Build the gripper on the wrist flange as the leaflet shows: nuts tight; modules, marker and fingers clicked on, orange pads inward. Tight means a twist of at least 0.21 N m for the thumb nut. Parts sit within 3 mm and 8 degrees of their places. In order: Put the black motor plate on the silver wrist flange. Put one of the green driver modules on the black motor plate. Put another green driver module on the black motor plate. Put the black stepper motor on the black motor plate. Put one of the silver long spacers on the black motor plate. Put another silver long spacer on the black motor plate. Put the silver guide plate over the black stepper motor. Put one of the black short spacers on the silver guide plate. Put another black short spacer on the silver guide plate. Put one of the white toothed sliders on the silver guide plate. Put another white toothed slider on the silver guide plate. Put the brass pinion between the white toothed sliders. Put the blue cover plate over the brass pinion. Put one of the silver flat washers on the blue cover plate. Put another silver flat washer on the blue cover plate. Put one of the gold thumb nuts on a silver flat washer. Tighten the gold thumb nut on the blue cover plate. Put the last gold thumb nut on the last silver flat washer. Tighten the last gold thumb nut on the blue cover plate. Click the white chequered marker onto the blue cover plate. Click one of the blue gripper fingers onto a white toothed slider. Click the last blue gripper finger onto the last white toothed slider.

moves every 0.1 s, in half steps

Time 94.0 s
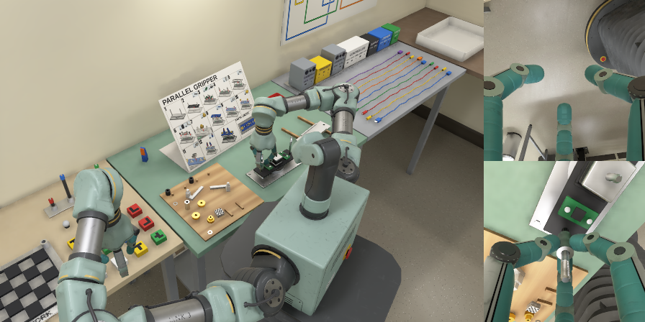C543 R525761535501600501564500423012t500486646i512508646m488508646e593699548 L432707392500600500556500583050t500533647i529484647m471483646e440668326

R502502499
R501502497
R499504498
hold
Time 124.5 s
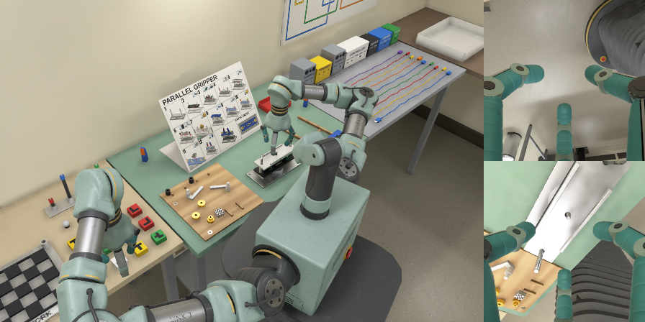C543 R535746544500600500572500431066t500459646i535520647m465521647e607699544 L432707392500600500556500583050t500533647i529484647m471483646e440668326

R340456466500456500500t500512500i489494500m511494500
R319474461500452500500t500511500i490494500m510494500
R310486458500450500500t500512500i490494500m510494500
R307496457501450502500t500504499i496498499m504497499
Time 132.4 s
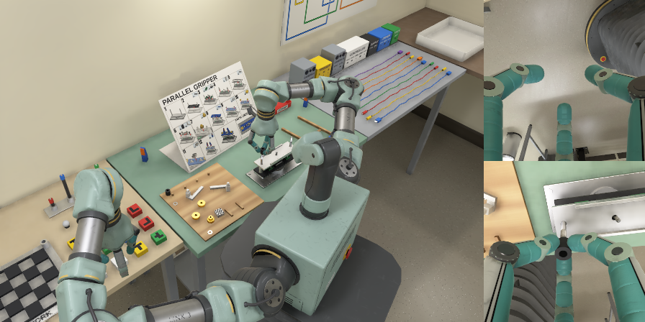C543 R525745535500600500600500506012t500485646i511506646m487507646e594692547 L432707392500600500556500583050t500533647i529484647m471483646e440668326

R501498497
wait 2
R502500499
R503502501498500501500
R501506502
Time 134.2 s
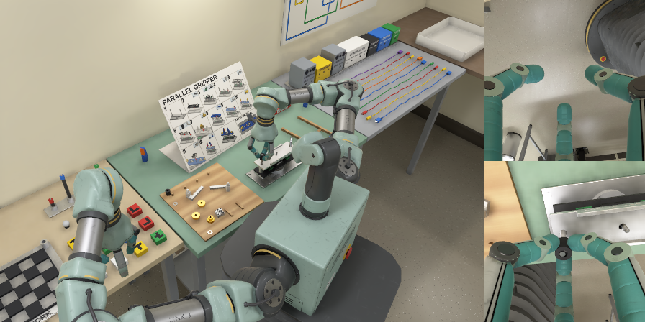C543 R525752536499600499600501506012t500485646i511506646m487507646e595695548 L432707392500600500556500583050t500533647i529484647m471483646e440668326

R502514499
R502514499
R502514499t499508496
R501516497
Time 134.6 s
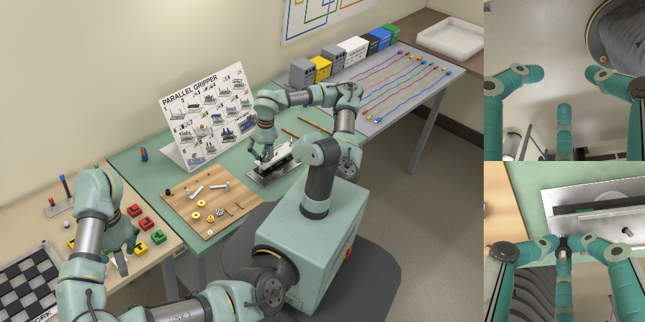C543 R525755536499600500600501506012t500486646i511506646m487507646e595696548 L432707392500600500556500583050t500533647i529484647m471483646e440668326

R501516497
R501516497
R502514499
R502514499
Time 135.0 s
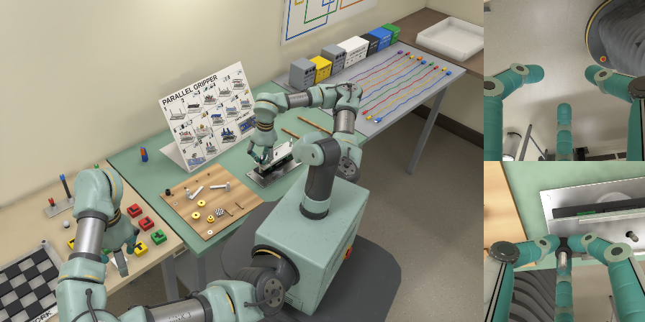C543 R525757536499600500600501506012t500486646i511506646m487507646e595697548 L432707392500600500556500583050t500533647i529484647m471483646e440668326

hold
hold
hold
hold
Rt500504498i495497497m506497497
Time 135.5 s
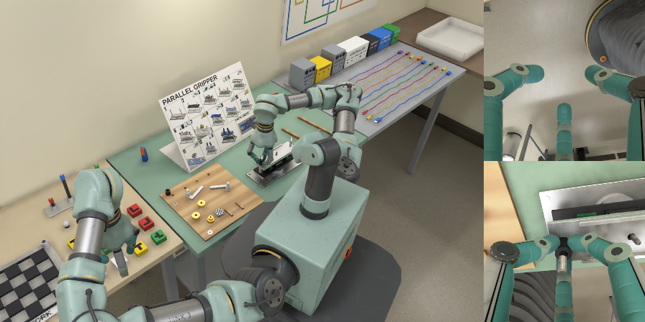C543 R525758536499600500600501506012t500486646i511506646m487507646e595697548 L432707392500600500556500583050t500533647i529484647m471483646e440668326

Rt500501500i499500500m501500500
Rt500499500i501501500m499501500
Rt500497500i502501500m498501500
Rt500496500i503502500m497502500
Rt500494500i507504500m495503500
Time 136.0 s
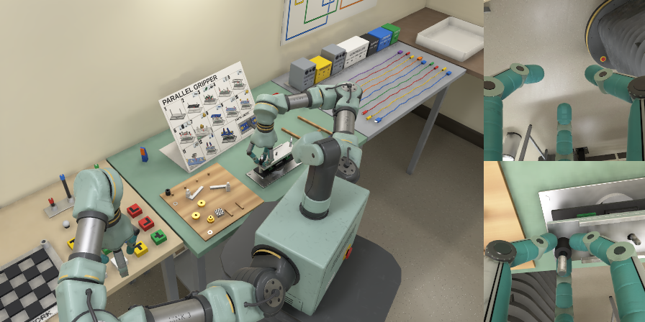C543 R525759536499600499600501506019t500482646i514508646m484509646e595697548 L432707392500600500556500583050t500533647i529484647m471483646e440668326

hold
Ri505503500
hold
hold
R497490497t500499500
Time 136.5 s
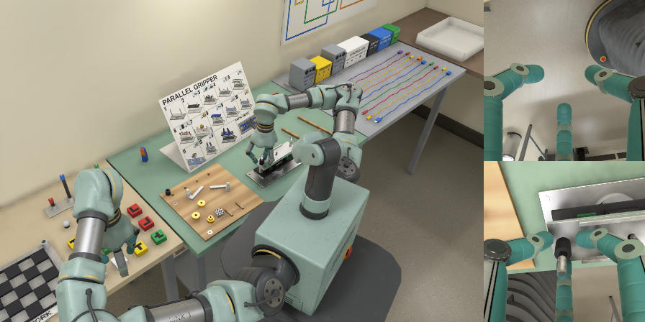C543 R525759536499600499600501506029t500478646i520511646m480511646e595697548 L432707392500600500556500583050t500533647i529484647m471483646e440668326

R490472495500502500500t500499501
R469458490500504500500
R434452481500508500500
R395460471500512500500e378458515
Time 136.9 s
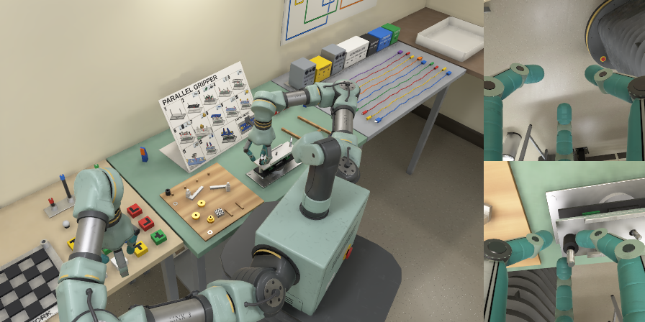C543 R523755535499600499600501505030t500477647i520511646m480511646e591695549 L432707392500600500556500583050t500533647i529484647m471483646e440668326

R357472461500516500500
R334484454500518500500
R320492450500520500500
R317496447500520500500
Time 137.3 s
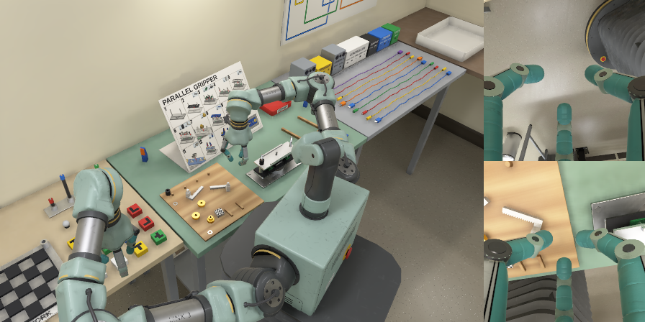C543 R499751529500600500600500496030t500477647i520511646m480511646e567690550 L432707392500600500556500583050t500533647i529484647m471483646e440668326

R314498446500520500500
R314500446501520502500
R314502446501520502500
R319512448501520502500
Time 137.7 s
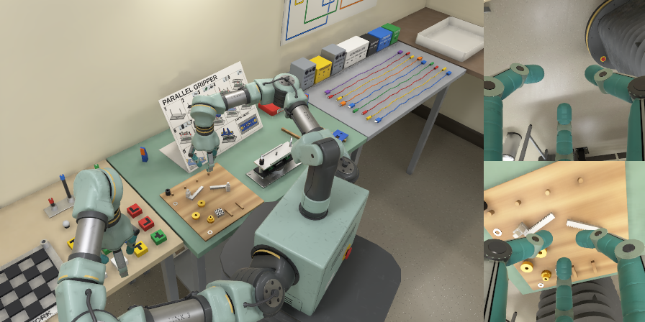C543 R472751521500600499599499486030t500477647i520511646m480511646e538689543 L432707392500600500556500583050t500533647i529484647m471483646e440668325

R329522451501518502500
R350538457501518502500
R380552465503516501500
R413562475503512501500
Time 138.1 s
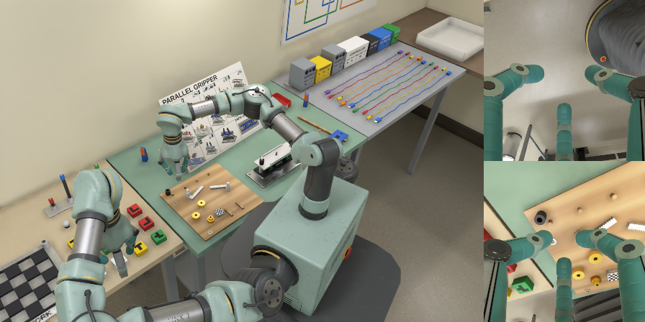C543 R447756513501600499597499476030t500477647i520511646m480511646e516692531 L431707392500600500556500583050t500533647i529484647m471483646e440668325

R447562487503510501500
R473550495
R491532499
hold
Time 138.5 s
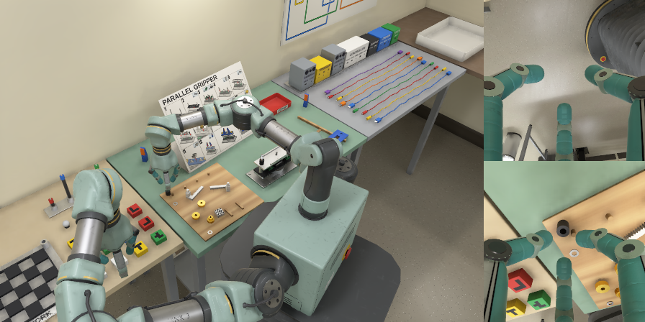C543 R440764512501600500596499472030t500477647i520511646m480511646e509698526 L432707392500600500556500583050t500533647i529484647m471483646e440668325

R502504499
hold
hold
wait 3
R505498502
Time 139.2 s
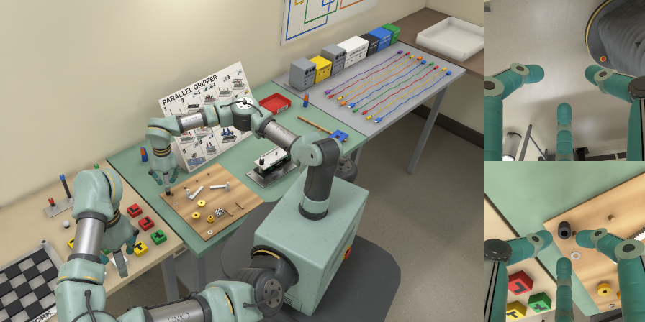C543 R440765512500600500596500472030t500477647i520511646m480511646e509698526 L432707392500600500556500583050t500533647i529484647m471483646e440668325

hold
hold
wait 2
R503512501499500503500
R502526499
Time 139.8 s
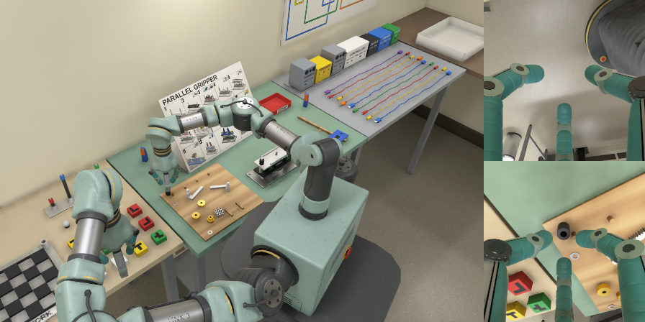C543 R440765512500600500596500472030t500477647i520511646m480511646e509699526 L432707392500600500556500583050t500533647i529484647m471483646e440668325

R502540499
R502546499
R503544501
R503536501
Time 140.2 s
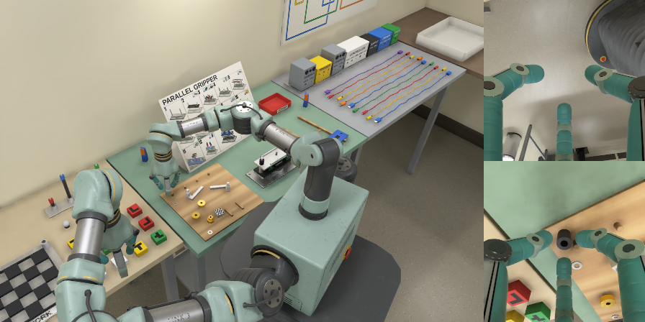C543 R440771512500600500596500472030t500477647i520511646m480511646e509703526 L432707392500600500556500583050t500533647i529484647m471483646e440668325

R503522501
hold
hold
hold
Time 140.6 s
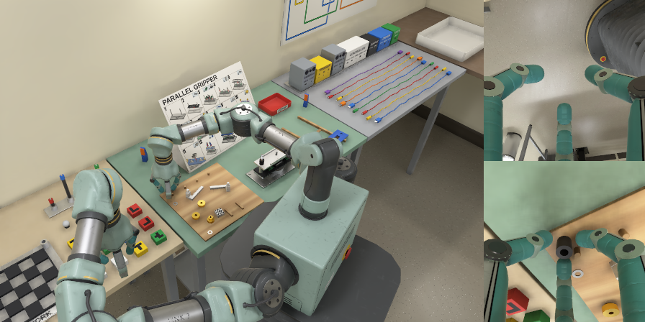C543 R440775512499600500596501472030t500477647i520511646m480511646e509705526 L432707392500600500556500583050t500533647i529484647m471483646e440668325

R504498499
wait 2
Rt500505500i496498500m503498500
Rt500506500m504498500
Rt500506500i496498500m504498500
Rt500506500i496498500m504498500
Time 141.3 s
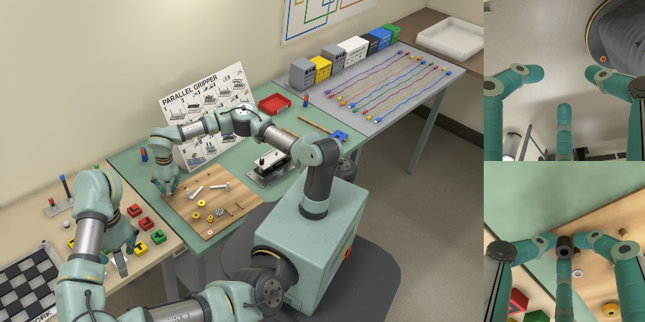C543 R440775512499600500596501472021t500482647i517509647m483509646e509705526 L432707392500600500556500583050t500533647i529484647m471483646e440668325

Rt500506500i496498500m504498500
Rt500506500i496498500m504498500
Rt500506500i495497500m504498500
Rt500503498i497498498m503498498
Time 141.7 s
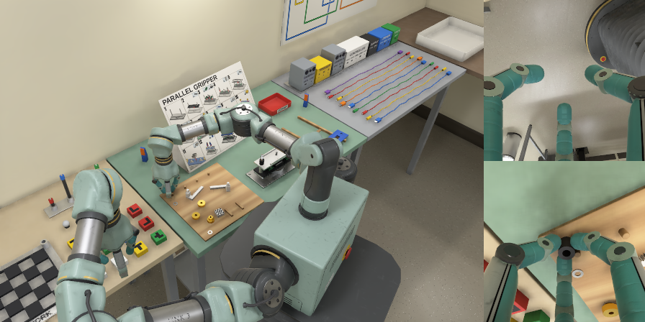C543 R440775512499600500596501472014t500487648i514508647m486508647e509705526 L432707392500600500556500583050t500533647i529484647m471483646e440668325

Rt500506496i493495495m507496495
Rt500508494i489493493m511493493
Rt500509495
Rt500508496i489494494m510494495
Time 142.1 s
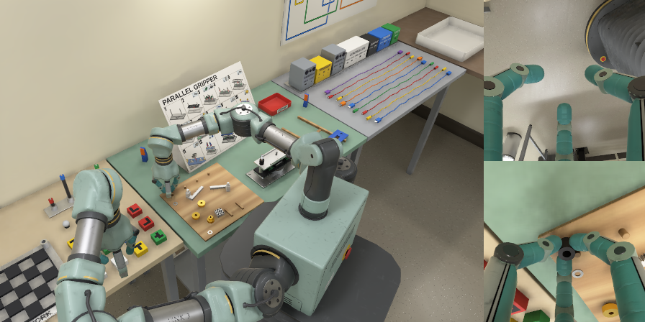C543 R440775512499600500596501472012t500488646i513507646m487507646e509705526 L432707392500600500556500583050t500533647i529484647m471483646e440668325

hold
hold
R503476501
R505452502
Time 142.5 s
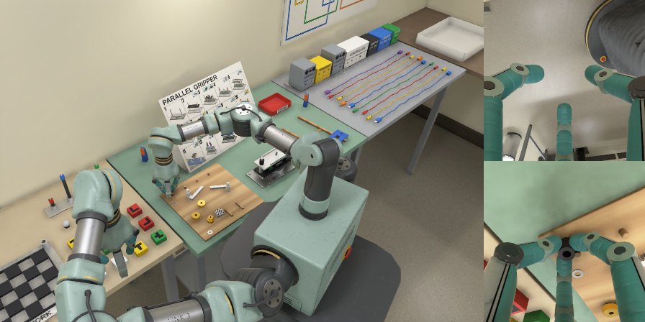C543 R440775512499600500596501472012t500488646i513507646m487507646e509705526 L432707392500600500556500583050t500533647i529484647m471483646e440668325

R515418506
R532392512
R566380526500502500500
R600380539
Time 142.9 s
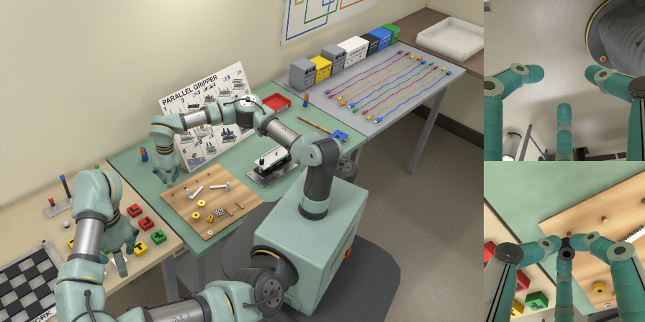C543 R443762513499600500596501472012t500488646i513507646m487507646e513696529 L431707392500600500556500583050t500533647i529484647m471483646e440668325

R635398553
R657418562
R670442568
R677460570
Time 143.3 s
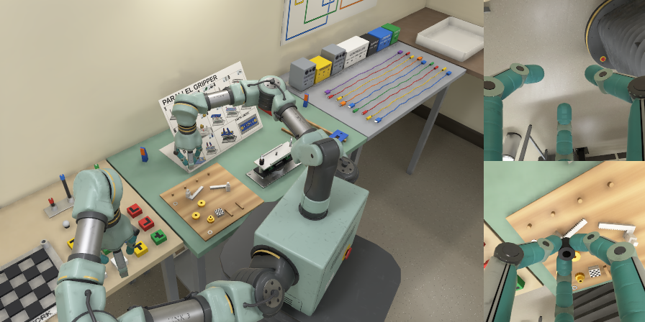C543 R464748522499600500596501471012t500488646i513507646m487507646e533687540 L432707392500600500556500583050t500533647i529484647m471483646e440668325

R679474571499502498500
R682484573
R684490572
R682496573
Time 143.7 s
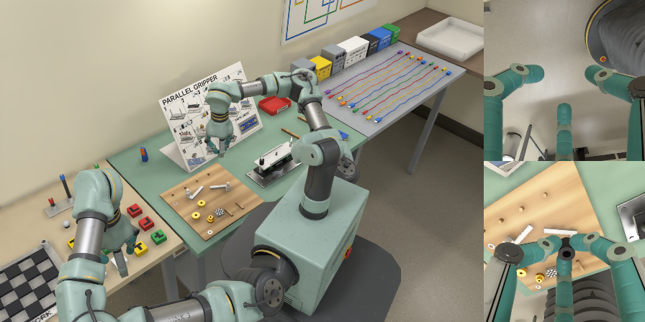C543 R490745533499600500596501470012t500488646i513508646m487507646e560686548 L432707392500600500556500583050t500533647i529484647m471483646e440668325

R681498571
R681498571500502500500
R681498571
R681498571
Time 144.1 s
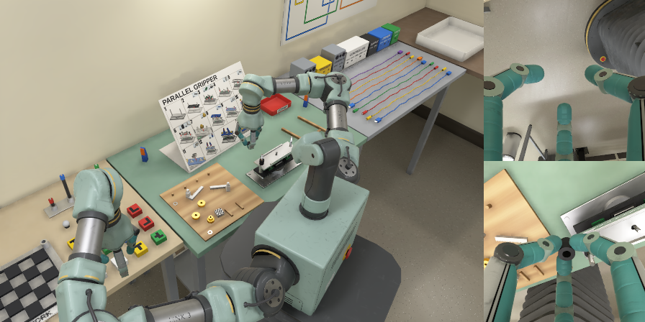C543 R516745545498600500595501470012t500488646i513508646m487507646e588690549 L432707392500600500556500583050t500533647i529484647m471483646e440668325

R673498567
R661500563
R642498555
R622500547499502498500
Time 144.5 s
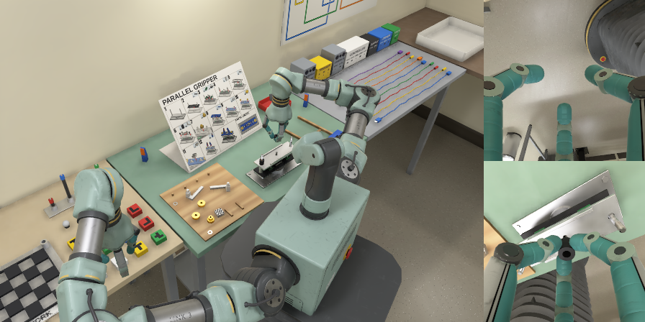C543 R541745555498600500595502470012t500488646i513508646m487507646e610699543 L432707392500600500556500583050t500533647i529484647m471483646e440668326

R595498537
R573498528
R546496518m511496495
R526496508
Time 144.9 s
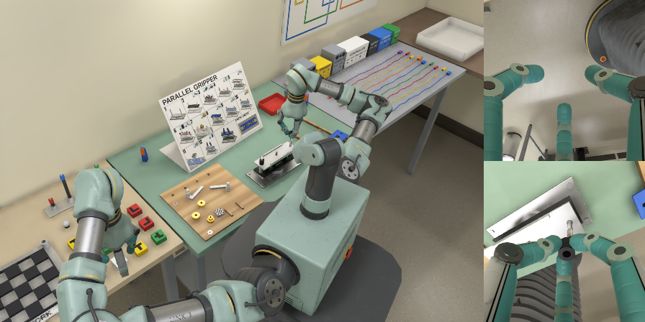C543 R554745560498600499595501469012t500488646i513508646m487507646e619704538 L432707393500600500556500583050t500533647i529484647m471483646e440668326

hold
hold
hold
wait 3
R499496496
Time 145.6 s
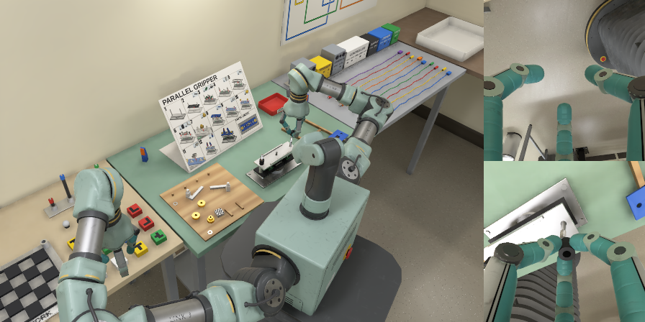C543 R555745561499600499595501469012t500488646i513508646m487508646e620705538 L432707393500600500556500583050t500533647i529484647m471483646e440668326

hold
hold
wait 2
R499498498
R495502498
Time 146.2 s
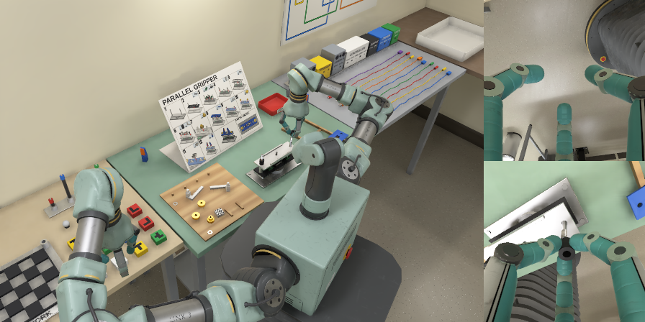C543 R555745561499600499595501469012t500488646i513508646m487508646e619704538 L432707393500600500556500583050t500533647i529484647m471483646e440668326

R493506498
R495510498
R497512499
R499514498
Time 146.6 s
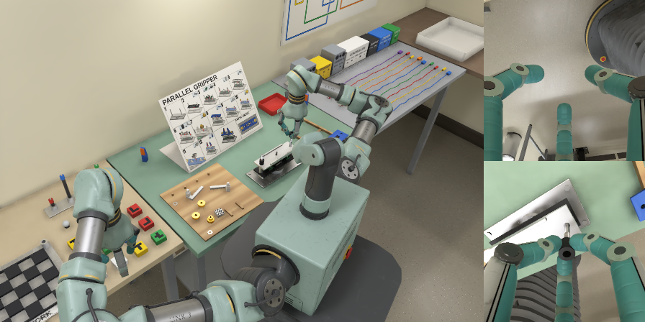C543 R554747561499600500595501469012t500488646i513508646m487508646e619704538 L432707393500600500556500583050t500533647i529484647m471483646e440668326

R501514497
R501514497i488495494m510494495
R501514497
R501514497
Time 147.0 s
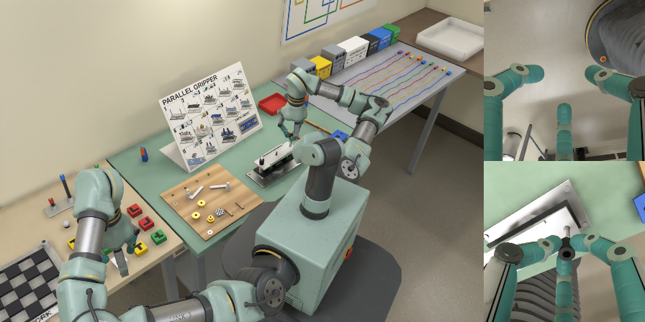C543 R554749561499600499595501469012t500488646i513508646m487507646e619705538 L432707393500600500556500583050t500533647i529484647m471483646e440668326

R501514497
R501514497
R501514497
R501514497
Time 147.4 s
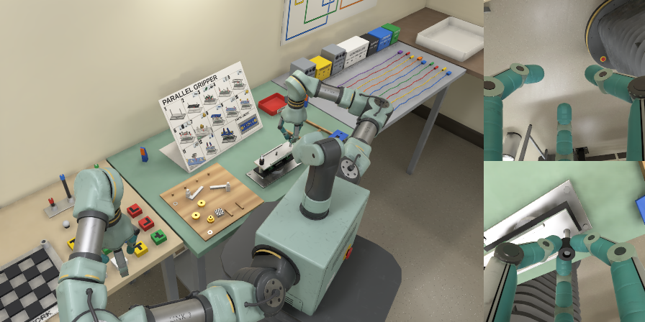C543 R554752561499600500595501469012t500488646i512509646m487507646e620705538 L432707393500600500556500583050t500533647i529484647m471483646e440668326

R501514497t500507497i489493494m511496495
R501514497
R501496497
hold
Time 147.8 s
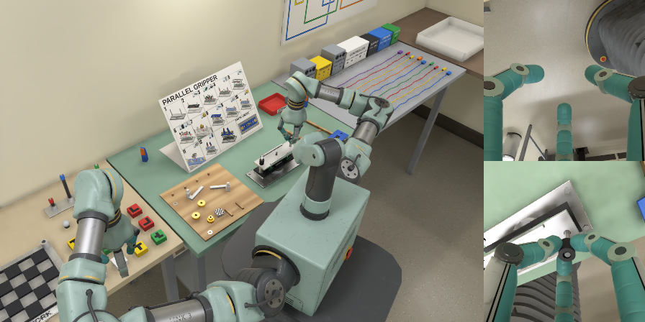C543 R554752561499600500595501469012t500488646i513508646m487507646e620705538 L432707392500600500556500583050t500533647i529484647m471483646e440668326

hold
hold
hold
hold
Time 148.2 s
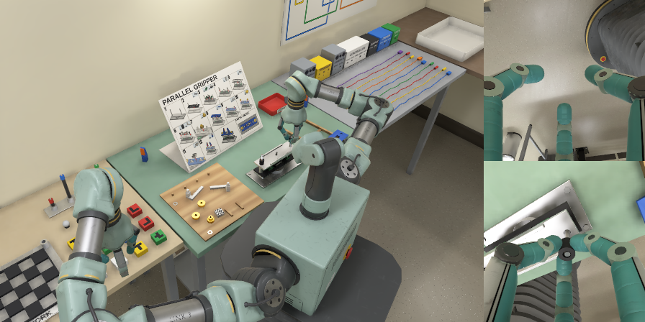C543 R554752561499600500595501469012t500488646i513508646m487507646e620705538 L432707393500600500556500583050t500533647i529484647m471483646e440668326

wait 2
R502496499
R502496499499500498500
hold
R502500499
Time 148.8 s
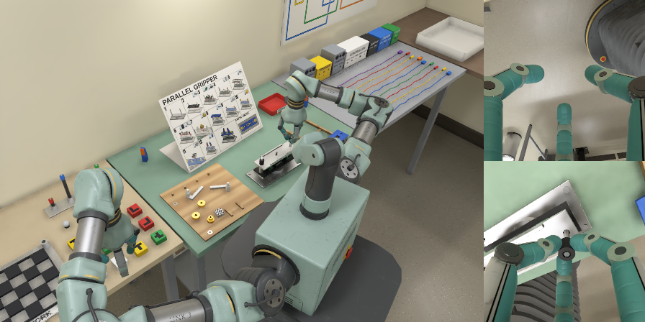C543 R554752561500600499595500469012t500488646i513508646m487507646e620705538 L432707393500600500556500583050t500533647i529484647m471483646e440668326

R501506497
R501510497i489492494m511496495
R501514497
R501514497
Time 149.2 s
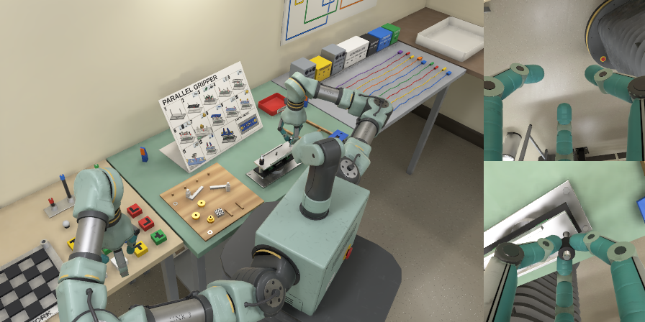C543 R554754561500600499595500469012t500488646i514507646m487508646e620705538 L432707393500600500556500583050t500533647i529484647m471483646e440668326

R501514497
R501514497
R501514497
R501514497
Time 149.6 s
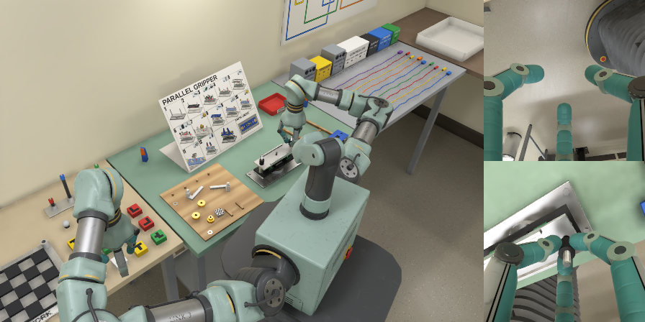C543 R554756561500600499595500469012t500488646i514507646m488508646e620706538 L432707393500600500556500583050t500533647i529484647m471483646e440668326

R501514497
R501512497
R501508497i488494494
hold
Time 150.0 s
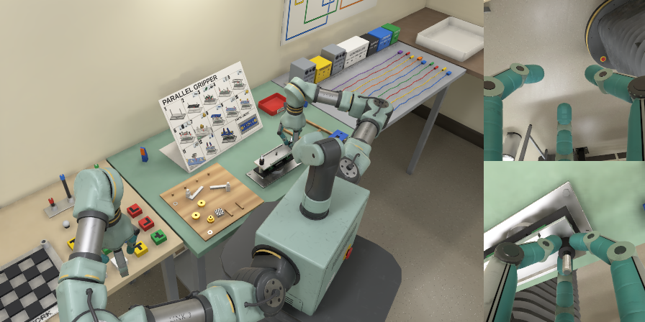C543 R554758561500600499595500469012t500488646i514507646m488508646e620706538 L432707393500600500556500583050t500533647i529484647m471483646e440668326

hold
hold
Rt500505498i491496496m507496497
Rt500502499i497499499m502499499
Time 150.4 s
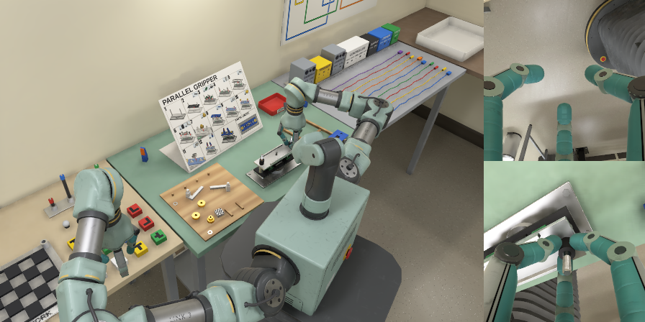C543 R554758561500600499595500469012t500488647i514507646m487508646e620706538 L432707393500600500556500583050t500533647i529484647m471483646e440668326

Rt500499500i501500500m499500500
Rt500498500i502501500m498501500
Rt500497500i502501500m498501500
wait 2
Rt500497500i499500500m501500500
R502492499i499500500m500499500
